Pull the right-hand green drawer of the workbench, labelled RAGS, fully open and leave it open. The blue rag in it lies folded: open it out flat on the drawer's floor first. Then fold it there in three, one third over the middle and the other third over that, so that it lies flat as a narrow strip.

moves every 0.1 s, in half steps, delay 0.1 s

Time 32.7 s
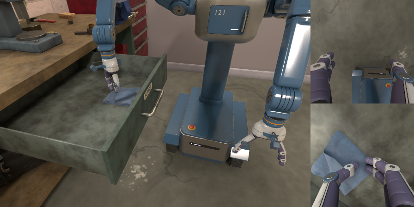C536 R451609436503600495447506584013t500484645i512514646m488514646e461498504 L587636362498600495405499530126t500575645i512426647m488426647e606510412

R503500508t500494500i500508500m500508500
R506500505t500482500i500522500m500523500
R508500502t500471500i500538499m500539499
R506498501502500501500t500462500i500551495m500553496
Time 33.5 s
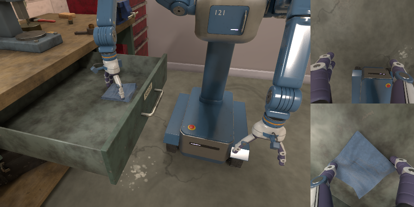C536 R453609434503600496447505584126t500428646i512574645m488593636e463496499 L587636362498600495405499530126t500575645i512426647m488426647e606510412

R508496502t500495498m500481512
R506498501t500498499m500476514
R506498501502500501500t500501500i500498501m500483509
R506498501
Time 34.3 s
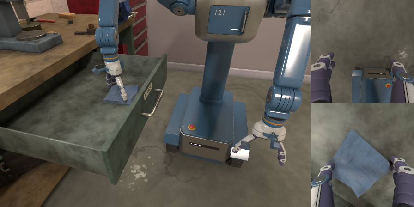C536 R455609430502600497446504584126t500425645i512574647m488575646e466493493 L587636362498600495405499530126t500575645i512426647m488426647e606510412

R506498501502500501500
R506498501
R504496500
R504496500
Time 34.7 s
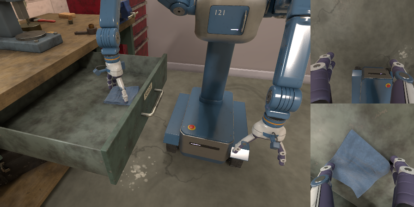C536 R457609429502600498446503584126t500425645i512574646m488575646e468492489 L587636362498600495405499530126t500575645i512426647m488426647e606510412

R504498500i500501500
R506498501
R507498499501500503500
R507498499
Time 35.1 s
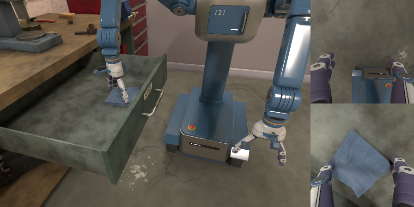C536 R458609427502600498447503584126t500425645i512575646m488575647e470491487 L587636362498600495405499530126t500575645i512426647m488426647e606510412

R506498501
R504498500
R504498500
R505496498502502501500
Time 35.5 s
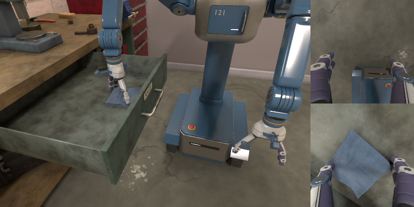C536 R459609425501600498446502584126t500425645i512575646m488575647e472490483 L587636362498600495405499530126t500575645i512426647m488426647e606510412

R505496498
R504498500
R504500500
R504498500
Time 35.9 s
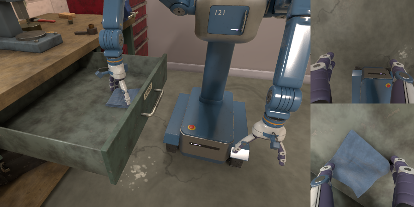C536 R460609423501600499447502585126t500425645i512575646m488575647e474490481 L587636362498600495405499530126t500575645i512426647m488426647e606510412

R504498502
Rt500501501
hold
hold
R499484506502500501500
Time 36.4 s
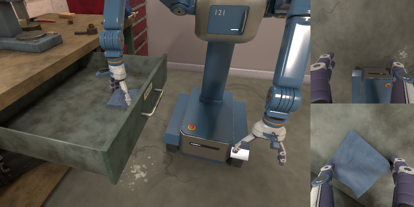C536 R460609422501600498447502585126t500425646i512575646m488575647e475490480 L587636362498600495405499530126t500575645i512426647m488426647e606510412

R499470506t500501500
R499462506
R500466509t500500499
R500478509
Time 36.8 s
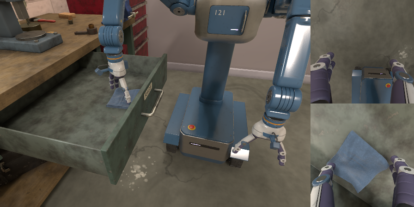C536 R460605422501600499447501585126t500426646i512575646m488575647e475488482 L587636362498600495405499530126t500575645i512426647m488426647e606510412

Rt500499500
Rt500499500
hold
hold
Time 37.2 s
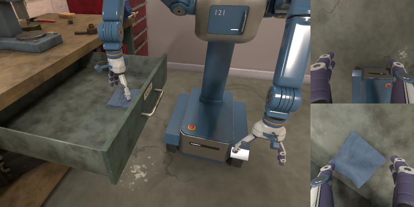C536 R461602422501600499447501585126t500425645i512575646m488575647e476486483 L587636362498600495405499530126t500575645i512426647m488426647e606510412

hold
hold
R498498508
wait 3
R502498505500510500500t500512500i500488500m500488500
R502498505500522500500
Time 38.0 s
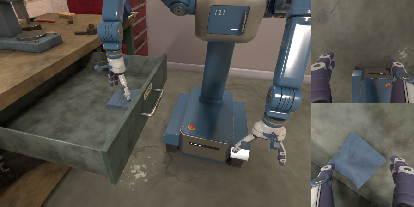C536 R460602423501600499447501585126t500425645i512575646m488575647e476486483 L587636362498600495405499530126t500575645i512426647m488426647e606510412

R505498504500530500500t500511499i500489499m500490499
R505498504502534501500t500507499i500489499m500490499
R505498504502538501500t500506500i500488500m500489500
R505498504502540501500t500506500i500494500m500495500
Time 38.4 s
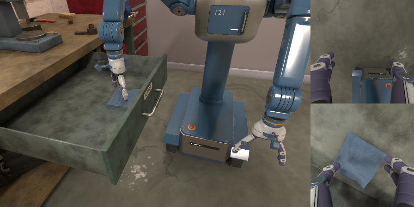C536 R461602422500600500466501594100t500440645i512557646m488557646e477486482 L587636362498600495405499530126t500575645i512426647m488426647e606510412

R505498504500540500500t500506500i500495500m500495500
R505498504499538502500t500503500i500499500m500499500
R505498503499538502500t500505501i500490500m500491500
R505498503502538501500t500501500i500499500m500498500
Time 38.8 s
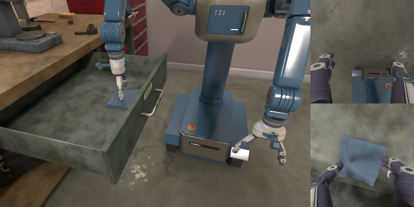C536 R462603422500600499491501600089t500446646i512551646m488552647e477486481 L587636362498600495405499530126t500575645i512426647m488426647e606510412

R505500504503538499500t500504500i500497500m500496500
R505500504500538500500t500501499i500503500m500502500
R503500503500538500500
R503500503500538500500
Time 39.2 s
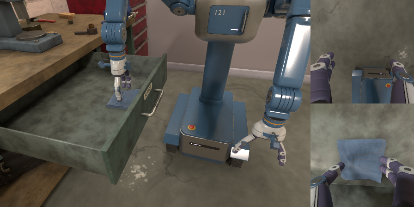C536 R463603421500600500521500598082t500449645i512548646m488549647e479485479 L587636362498600495405499530126t500575645i512426647m488426647e606510412

R505504503502538501500
R505506503502536501500
R503512503500530500500
R502516505500520500500
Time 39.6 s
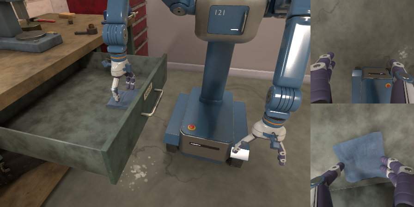C536 R464604420500600501545499589084t500449645i512549646m488550647e480486477 L587636362498600495405499530126t500575645i512426647m488426647e606510412

R499522506500510500500
R499524506
R499516506
hold
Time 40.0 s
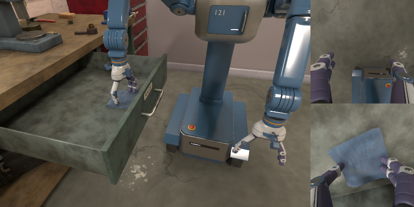C536 R465609420500600501551499586084t500449645i512549646m488550647e480488475 L587636362498600495405499530126t500575645i512426647m488426647e606510412

hold
Rt500500501m500499500
R498502508500502500500
R486502516500506500500
R473502525502510501500
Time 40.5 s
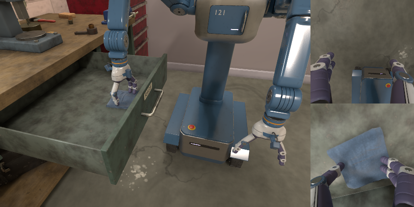C536 R465609420500600500551500586084t500449645i512550646m488550646e479488475 L587636362498600495405499530126t500575645i512426647m488426647e606510412

R465502528502512501500
R468502527502512501500t500501500
R480502519
Ri500500501
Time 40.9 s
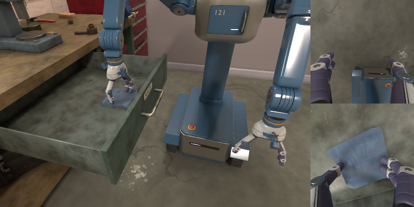C536 R459609423500600500558500582084t500448646i512550646m488550646e474490480 L587636362498600495405499530126t500575645i512426647m488426647e606510412

hold
hold
R500482509501502498500t500505500i500496500m500494500
R502464510501508498500
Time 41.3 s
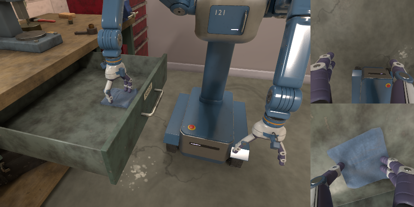C536 R458609424500600501558500581084t500449646i512550647m488550646e474490481 L587636362498600495405499530126t500575645i512426647m488426647e606510412

R508458512500520500500i500496500m500495500
R513466515499530502500t500502500i500496500m500497500
R516478514502536501500
R516486514502538501500t500498500i500500499
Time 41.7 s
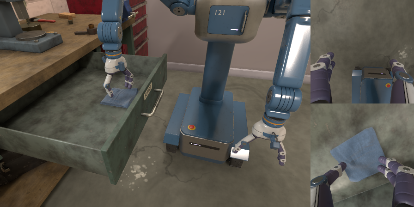C536 R460602425500600500568500573074t500454646i512545647m488544646e474487485 L587636362498600495405499530126t500575645i512426647m488426647e606510412

R516488514500540500500t500512499i500490499m500489499
R516490514500538500500t500502500i500499500m500499500
R515490516500538500500t500509499i500493500m500495500
R516490514500538500500t500496500i500503500m500505500
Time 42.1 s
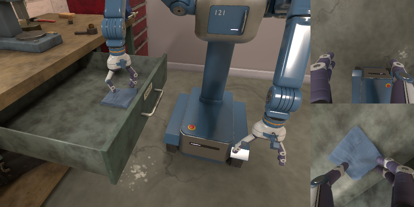C536 R463600426500600500585500552062t500460645i512540646m488538646e475484487 L587636362498600495405499530126t500575645i512426647m488426647e606510412

R516490514500538500500i500503500m500504500
R514490513500536500500
R513492515500532500500
R509494513500526500500
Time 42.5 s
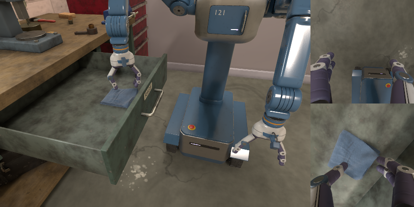C536 R466599427500600500596500528068t500456645i512542646m488542646e476482488 L587636362498600495405499530126t500575645i512426647m488426647e606510412

R506496511500514500500
hold
hold
hold
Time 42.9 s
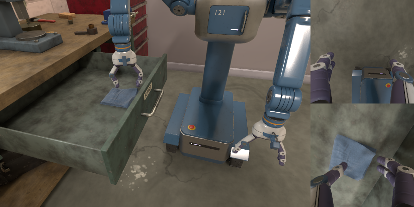C536 R468598428500600500599500516069t500456645i512542646m488543646e477482489 L587636362498600495405499530126t500575645i512426647m488426647e606510412

R502500505500512500500t500512500i500488500m500488500
R506504507501524498500
R510508507501532498500t500512500i500489500m500488500
R510512507501536498500t500509498i500493499m500493499
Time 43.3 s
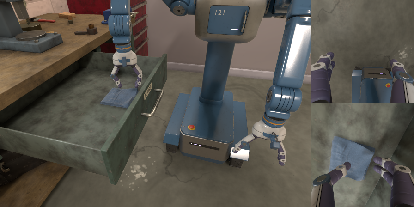C536 R469599428501600500600499506050t500466645i512533647m488533646e477482488 L587636362498600495405499530126t500575645i512426647m488426647e606510412

R510514507500538500500t500503500i500497500m500497500
R510516507500538500500t500509498i500493499m500493499
R507520508499530497500t500500501i500499500m500500501
R505526509499522497500t500497501i500501501
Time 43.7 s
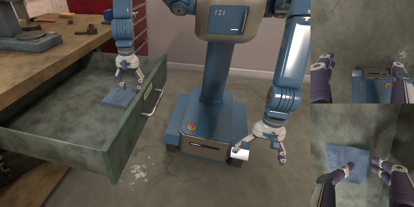C536 R471603428501600500597499478034t500475644i512526646m488526646e478483485 L587636362498600495405499530126t500575645i512426647m488426647e606510412

R503530508i500503501
R501528507
R500516509t500499500
R498504508
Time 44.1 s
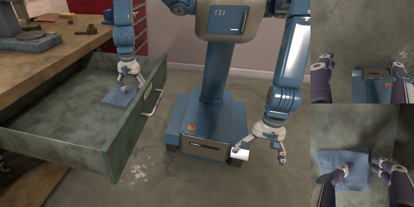C536 R472608428502600499596498473041t500470645i512529647m488529647e477485482 L587636362498600495405499530126t500575645i512426647m488426647e606510412

hold
hold
Rt500505500i500494500m500495500
R498500508502502501500
Rt500505500i500494500m500494500
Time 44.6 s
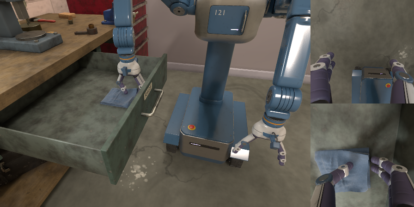C536 R471609428502600499596498473037t500472645i512526647m488526647e477486482 L587636362498600495405499530126t500575645i512426647m488426647e606510412

Rt500505500i500494500m500494500
Rt500505500i500494500m500494500
Rt500505500i500494500m500494500
Rt500505500i500494500m500494500
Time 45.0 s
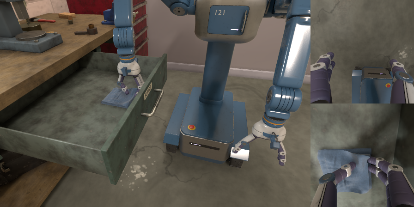C536 R471609428502600500596498472026t500477645i512520647m488521647e477486481 L587636362498600495405499530126t500575645i512426647m488426647e606510412

Rt500505500i500494500m500494500
Rt500505500i500494500m500494500
Rt500505500i500494500m500494500
Rt500505500i500494500m500494500
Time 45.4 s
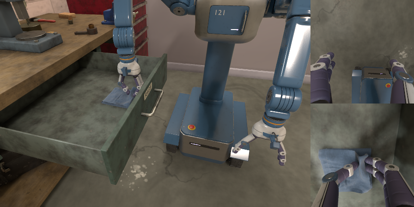C536 R471609428502600500596498473014t500483646i512513647m488514647e477486481 L587636362498600495405499530126t500575645i512426647m488426647e606510412

Rt500505500i500494500m500494500
Rt500505500i500493499m500494499
Rt500505500i500493499m500493499
Rt500506499i500493499m500494499
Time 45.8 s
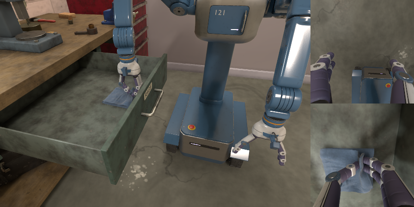C536 R471609428502600500596498473003t500488646i512507647m488508647e477486481 L587636362498600495405499530126t500575645i512426647m488426647e606510412

Rt500506500m500494500
Rt500505498i500497498m500497498
Rt500511495i500492496m500492496
Rt500516492i500488494m500488494
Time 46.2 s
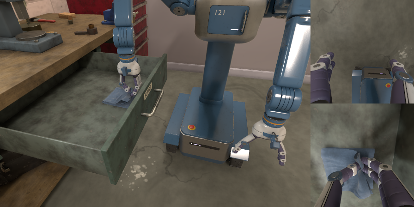C536 R471608428502600500596498473000t500490646i512504647m488504647e477486481 L587636362498600495405499530126t500575645i512426647m488426647e606510412

Rt500516493i500487495m500488495
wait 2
R498488508i500488494
R498476508
R493464510499500502500
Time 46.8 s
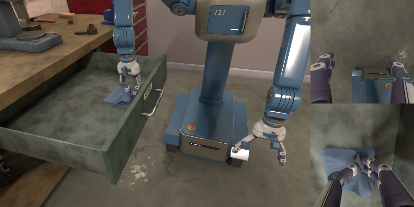C536 R471608428502600500596498473000t500490646i512503647m488503647e477485482 L587636362498600495405499530126t500575645i512426647m488426647e606510412

R489456510501500503500
R486456511501500503500
R488466512501500503500
R491480509
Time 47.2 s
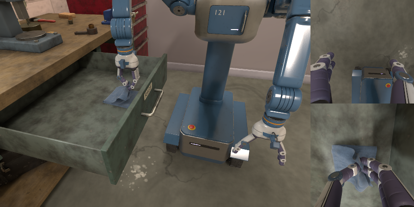C536 R470600428501600500596499473000t500491646i512503647m488503647e477482488 L587636362498600495405499530126t500575645i512426647m488426647e606510412

hold
hold
hold
hold
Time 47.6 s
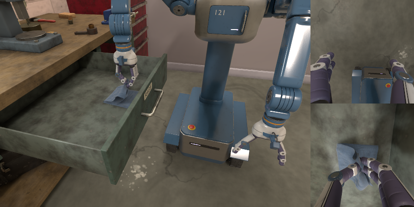C536 R469598428500600500596500473000t500491646i512503647m488503647e477481489 L587636362498600495405499530126t500575645i512426647m488426647e606510412

R491474516500506500500
R478450523500512500500
R463434532500516500500
R452432537502518501500
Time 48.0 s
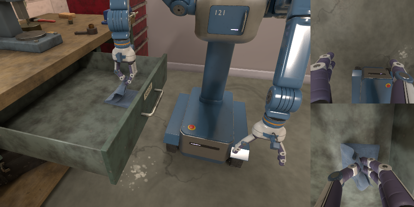C536 R467593430500600500595500469000t500491646i512503647m488503647e475481495 L587636362498600496405499530126t500575645i512426647m488426647e606510412

R439446542502516501500
R426462547503516499500
R421488552504514500500
R420510554504512500500
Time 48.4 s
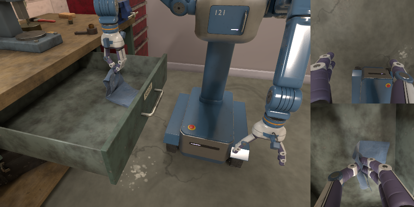C536 R453582437500600500591499458000t500491646i512503647m488503647e464490515 L587636362498600496405499530126t500575645i512426647m488426647e606510412

R426530552506510501500
R430544552
R436556552504504502500
R444560549499504502500
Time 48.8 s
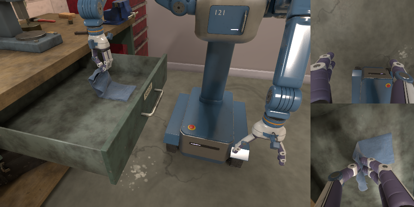C536 R440588444501600502588500453000t500491646i512503647m488503647e458500520 L587636362498600495405499530126t500575645i512426647m488426647e606510412

R453562545
R465556539499500502500
R477550531499500502500
R487538525
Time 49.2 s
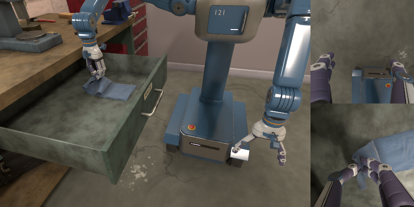C536 R429601450501600501588500452000t500491646i512503647m488503647e454513525 L587636362498600495405499530126t500575645i512426647m488426647e606510412

R497520521
hold
hold
hold
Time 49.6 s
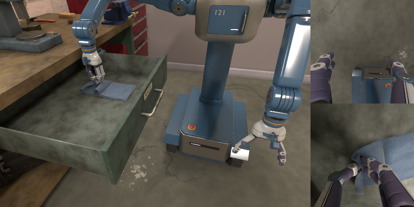C536 R427607452500600501588500452000t500491646i512503647m488503647e454514524 L587636362498600495405499530126t500575645i512426647m488426647e606510412

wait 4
R504494515t500510495i500494496m500495497
Rt500487502i500518503m500518503
Rt500462502i500542502m500544502
Rt500454501i500547501m500548501
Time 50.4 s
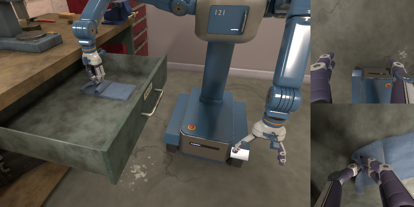C536 R427607452500600501588501452009t500485647i512511649m488511648e454514524 L587636362498600495405499530126t500575645i512426647m488426647e606510412

Rt500464497i500534498
Ri500522496m500520496
Rt500492498
hold
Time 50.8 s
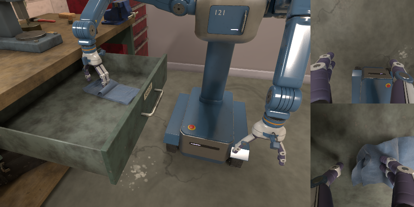C536 R427607452500600501588501452094t500443646i512554648m488554647e454514524 L587636362498600495405499530126t500575645i512426647m488426647e606510412

hold
Rm500501500
hold
hold
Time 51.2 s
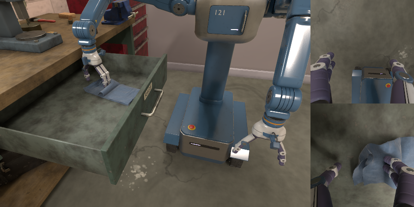C536 R427607452500600501588501452100t500441646i512558646m488558646e454514524 L587636362498600495405499530126t500575645i512426647m488426647e606510412

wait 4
R506486516
R506474516
R506466516
R509464515500498500500
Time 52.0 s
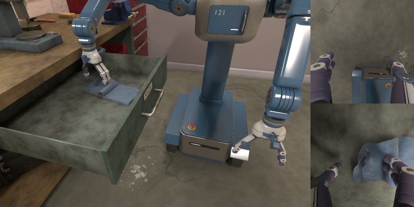C536 R427604451500600501588501452100t500441646i512558646m488558646e454514525 L587636362498600495405499530126t500575645i512426647m488426647e606510412

R513464510501496498500
R519468507501496498500
R522472501500494500500
R525476498500492500500
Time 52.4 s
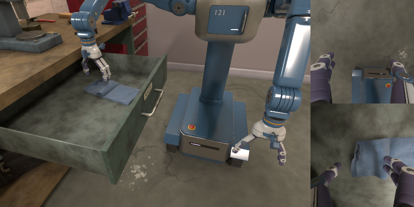C536 R430598449500600501589501455100t500441646i512558646m488558646e455511525 L587636362498600495405499530126t500575645i512426647m488426647e606510412

R525476498500492500500
R525476498501494498500
R524476496499494497500
R524476496498492499500
